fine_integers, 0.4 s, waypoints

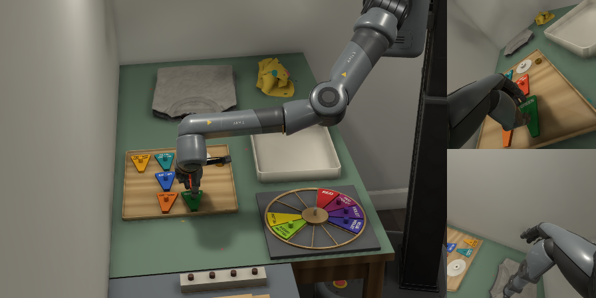R 588 91 488, 0 0 -100, 100 0 0, 96, tips 17 -13 122, 29 106 123, 6 107 125, -18 107 121. L 550 449 50, 3 -7 -100, -41 91 -7, 25, tips 16 -26 124, 25 -67 125, 6 -67 125, -13 -40 67. Base. Camera 129 2055 1189, 17 -83 -52, -98 -18 -3
58831,9137,48800,-22209,-22209,8,9600,1682,-1271,12193,2906,10596,12350,560,10699,12461,-1797,10679,12108,54974,44912,5013,-6592,30582,-1085,2481,1640,-2602,12366,2534,-6718,12512,560,-6747,12463,-1309,-4008,6672,0,0,0

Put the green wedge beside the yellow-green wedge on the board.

58818,9158,48812,-22208,-22211,-2,9600,1682,-1267,12195,2905,10594,12350,560,10697,12462,-1797,10676,12109,54901,45096,3150,-6579,30573,-1081,1242,1640,-3202,12366,2425,-5926,12517,560,-6247,12464,-1313,-3978,6647,-2,1,-2
